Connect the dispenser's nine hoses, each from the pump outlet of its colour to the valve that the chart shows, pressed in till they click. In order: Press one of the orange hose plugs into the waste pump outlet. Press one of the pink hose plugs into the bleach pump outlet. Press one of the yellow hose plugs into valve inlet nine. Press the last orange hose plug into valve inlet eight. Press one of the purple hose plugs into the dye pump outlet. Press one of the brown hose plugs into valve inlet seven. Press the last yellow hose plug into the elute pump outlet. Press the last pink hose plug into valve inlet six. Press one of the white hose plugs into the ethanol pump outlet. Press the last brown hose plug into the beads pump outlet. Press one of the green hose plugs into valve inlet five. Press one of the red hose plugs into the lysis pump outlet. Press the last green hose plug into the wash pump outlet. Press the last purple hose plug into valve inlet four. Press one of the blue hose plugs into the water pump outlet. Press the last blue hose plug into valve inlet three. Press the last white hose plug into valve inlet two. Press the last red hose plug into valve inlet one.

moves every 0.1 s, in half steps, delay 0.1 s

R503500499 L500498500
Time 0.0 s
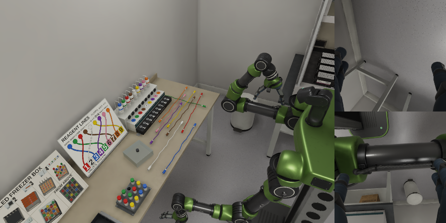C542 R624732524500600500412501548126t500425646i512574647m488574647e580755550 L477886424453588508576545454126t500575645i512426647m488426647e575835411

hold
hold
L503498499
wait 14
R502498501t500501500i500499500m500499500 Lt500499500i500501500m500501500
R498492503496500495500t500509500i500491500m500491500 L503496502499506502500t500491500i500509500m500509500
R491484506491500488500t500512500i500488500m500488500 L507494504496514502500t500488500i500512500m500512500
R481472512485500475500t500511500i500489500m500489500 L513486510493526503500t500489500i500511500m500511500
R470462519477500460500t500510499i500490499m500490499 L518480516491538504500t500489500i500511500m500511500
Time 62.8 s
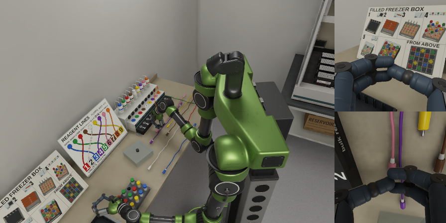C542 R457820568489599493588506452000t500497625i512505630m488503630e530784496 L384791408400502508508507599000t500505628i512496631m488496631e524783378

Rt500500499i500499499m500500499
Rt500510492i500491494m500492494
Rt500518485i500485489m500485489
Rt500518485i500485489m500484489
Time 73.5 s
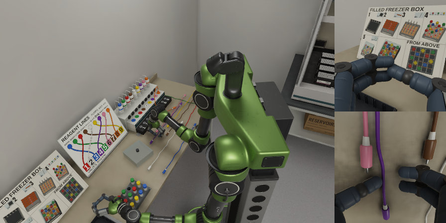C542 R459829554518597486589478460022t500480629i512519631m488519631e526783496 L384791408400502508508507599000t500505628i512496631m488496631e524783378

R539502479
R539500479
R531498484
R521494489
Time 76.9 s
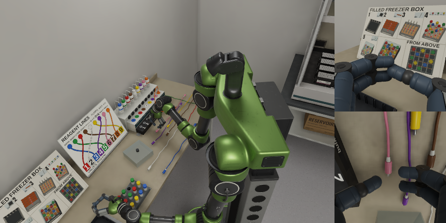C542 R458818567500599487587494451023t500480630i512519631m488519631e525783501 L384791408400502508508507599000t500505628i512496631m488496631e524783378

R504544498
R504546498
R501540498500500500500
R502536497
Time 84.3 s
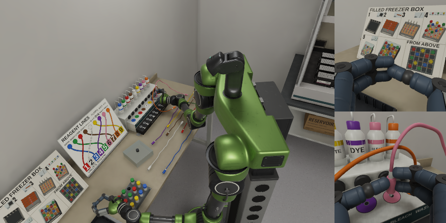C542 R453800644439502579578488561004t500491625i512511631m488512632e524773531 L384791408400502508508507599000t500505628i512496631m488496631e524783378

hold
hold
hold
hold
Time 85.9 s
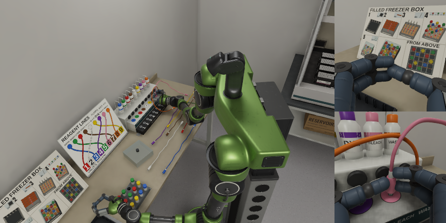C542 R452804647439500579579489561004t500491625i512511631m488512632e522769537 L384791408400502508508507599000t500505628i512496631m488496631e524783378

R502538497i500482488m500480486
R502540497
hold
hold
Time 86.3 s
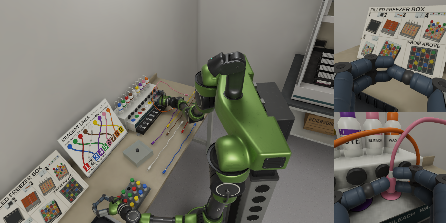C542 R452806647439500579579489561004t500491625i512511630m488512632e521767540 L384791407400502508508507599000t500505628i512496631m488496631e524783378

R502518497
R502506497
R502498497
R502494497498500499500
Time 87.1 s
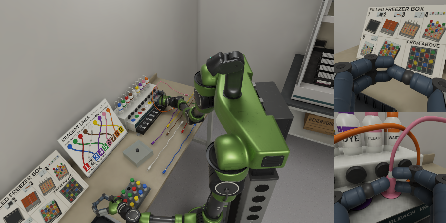C542 R452806647439502579578489561003t500491625i512511630m488512632e522769537 L384791408400502508508507599000t500505628i512496631m488496631e524783378

Rt500512493i500487492m500484490
R502494497t500514491i500485491m500483489
Rt500516489i500483489m500481487
Rt500517488i500482488
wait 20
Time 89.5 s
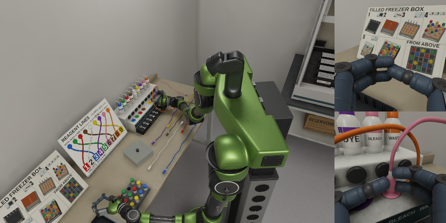C542 R452806647439501579578489561003t500491625i512511630m488512632e522769537 L384791408400502508508507599000t500505628i512496631m488496631e524783378

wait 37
Rt500515489i500484489
Rt500508496i500491494m500489493
Rt500496502i500503498m500501497
Rt500489505i500508500m500507499
Rt500488505i500509500m500508499
Rt500489504m500507500
Rt500496501i500503501m500503500
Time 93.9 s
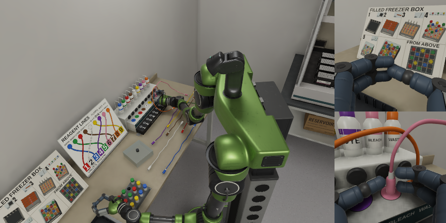C542 R452805647439501579578489561017t500483629i512516630m488517630e522769537 L384791408400502508508507599000t500505628i512496631m488496631e524783378

Rt500500499
R504498498t500502499m500499500
R506496494
R510492487t500501500
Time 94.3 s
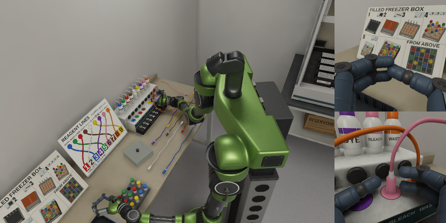C542 R452805647439501579578489561024t500479629i512520631m488520631e522769537 L384791408400502508508507599000t500505628i512496631m488496631e524783378

R515488479
R520480470
R527470460
R531462449
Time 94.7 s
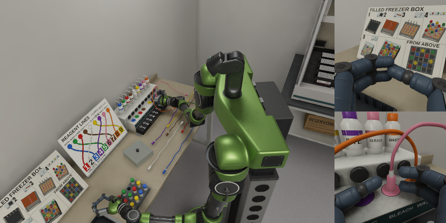C542 R453804645439502579578489561022t500480629i512520631m488519630e523772533 L384791408400502508508507599000t500505628i512496631m488496631e524783378

R533452438
R534444432t500493500i500506500m500507500
R536440426499500502500t500485503i500515502m500515503
R538442422494500499500t500481506i500516505m500516505
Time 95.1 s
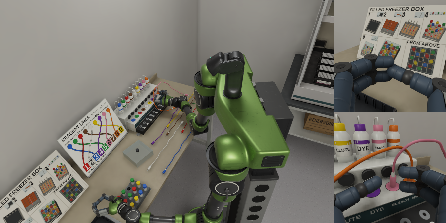C542 R458798636439502579578489561024t500479629i512520631m488520631e527778521 L384791408400502508508507599000t500505628i512496631m488496631e524783378

R540448422486500496500t500482506m500512505
R545460422474502493500t500487504
R548478424461504491500t500492502
R552494429450508486500t500501500
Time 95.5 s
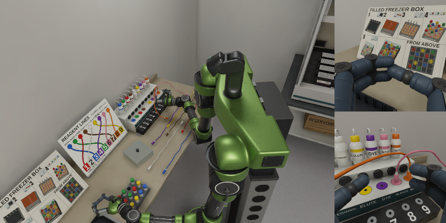C542 R464790624439508579578491561060t500459636i512535636m488535636e531782507 L384791408400502508508507599000t500505628i512496631m488496631e524783378

R555508433441512481500t500506499
R557518436434518478500
R558524439429524478500
R558526444426532476500
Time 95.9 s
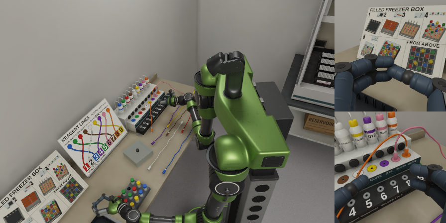C542 R472791613445537575581502558058t500461635i512536636m488536636e534784498 L384791408400502508508507599000t500505628i512496631m488496631e524783378

R557526445426538476500t500501500
R554526446426542476500
R548524447427548477500
R543522451427552477500
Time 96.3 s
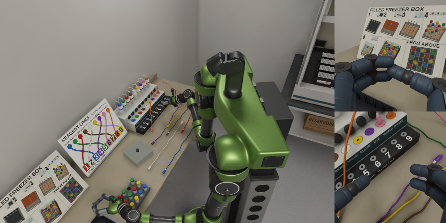C542 R481796604465571561591511539057t500462635i512536636m488536636e534784496 L384791408400502508508507599000t500505628i512496631m488496631e524783378

R538520453429556478500
R530518455432560477500
R523516458435562479500
R515516460438564479500
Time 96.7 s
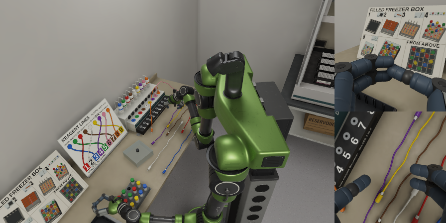C542 R488801596490593535599508507056t500463635i512536636m488536636e532783501 L384791408400502508508507599000t500505628i512496631m488496631e524783378

R508516463444564480500
R502522466451562480500
R499532471459554482500
R496542479469542486500
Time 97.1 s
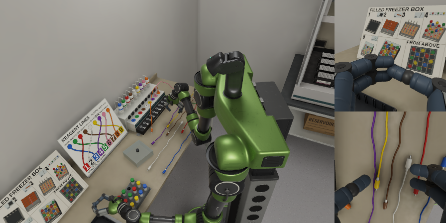C542 R490804589508600504596493472056t500463635i512536636m488536636e529782507 L384791408400502508508507599000t500505628i512496631m488496631e524783378

R498548485480528490500
R499548490489518495500
R500540493
R500528496498504499500
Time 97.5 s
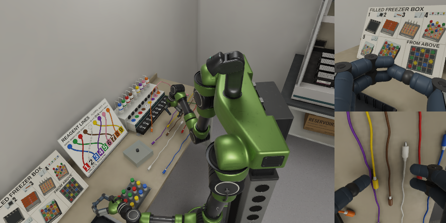C542 R490811586514598488588482456056t500463635i512536636m488536636e527781509 L384791408400502508508507599000t500505628i512496631m488496631e524783378

R501516498
hold
hold
hold
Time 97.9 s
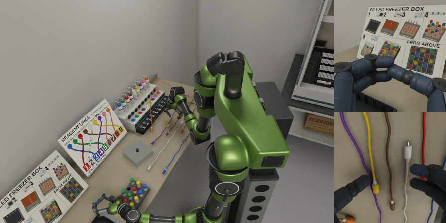C542 R490815586514598487587481454056t500463635i512536636m488536636e528781508 L384791408400502508508507599000t500505628i512496631m488496631e524783378

hold
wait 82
R507506504
R512516512
R516524519
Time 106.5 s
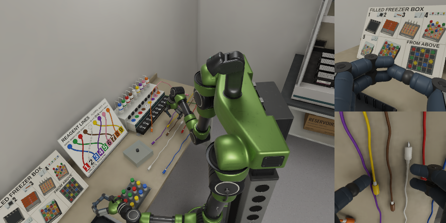C542 R490816586514598487587481454056t500463635i512536636m488536636e528781508 L384791408400502508508507599000t500505628i512496631m488496631e524783378

R518528520
R520530521
R516530519
R512532514
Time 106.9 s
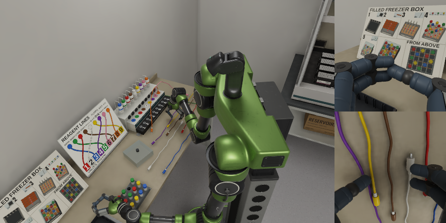C542 R492821590514598487587481454056t500463635i512536636m488536636e528781510 L384791408400502508508507599000t500505628i512496631m488496631e524783378

R508532507
R503528502
R500520500
R491512499
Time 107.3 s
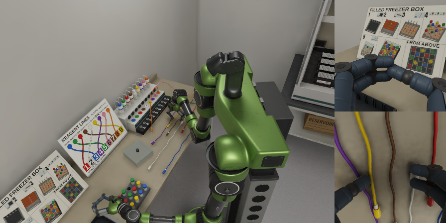C542 R493826592514598487587481454056t500463635i512536636m488536636e528781510 L384791408400502508508507599000t500505628i512496631m488496631e524783378

R480506498
R470502496
R464502494
R458500493
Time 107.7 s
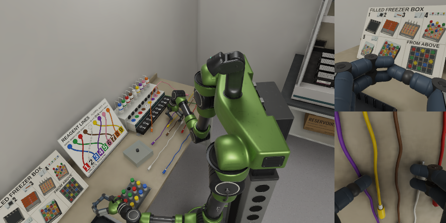C542 R490827592514598487587482454054t500465634i512536636m488536636e528781511 L384791408400502508508507599000t500505628i512496631m488496631e524783378

R458500493t500497501
R466498494
R479492492
R489476484t500496501
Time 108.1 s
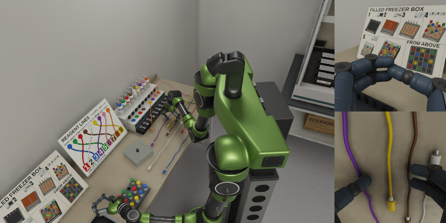C542 R484827591514598487587482454055t500464635i512536636m488536636e526781512 L384791408400502508508507599000t500505628i512496631m488496631e524783378

R494460475t500502495i500496495m500496495
R493454473499500502500t500512495i500488495m500488495
R493456473500500504500t500513495
R492466474499500506500t500511498i500490498m500490498
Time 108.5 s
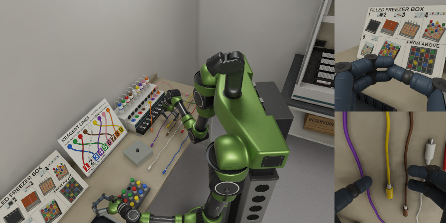C542 R482821588514598487587482454044t500469631i512529632m488529632e525781510 L384791408400502508508507599000t500505628i512496631m488496631e524783378

R491472476498500508500t500507499i500494499m500494499
R490478478498500508500t500506499i500494499m500494499
R490482478499500506500t500504498i500497499m500497499
R490486478499500506500t500511495i500492497m500492497
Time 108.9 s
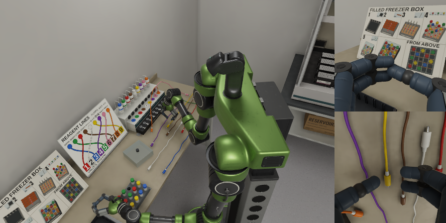C542 R481817584510599486588485454026t500478630i512521631m488521631e526781508 L384791408400502508508507599000t500505628i512496631m488496631e524783378

R489490475499500506500t500503498i500498499m500498499
R489494475498502508500t500508497i500494498m500494498
R489498475499502509500t500496503i500502502m500502502
R490504478
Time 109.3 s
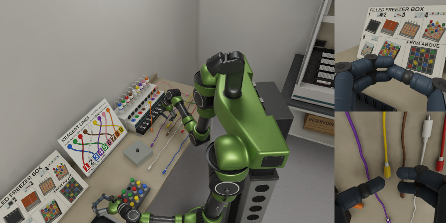C542 R479816580506599485588487454014t500485626i512516629m488516629e527782506 L384791408400502508508507599000t500505628i512496631m488496631e524783378

R492506479499500506500
R493504484t500497501
R497502489500500504500
hold
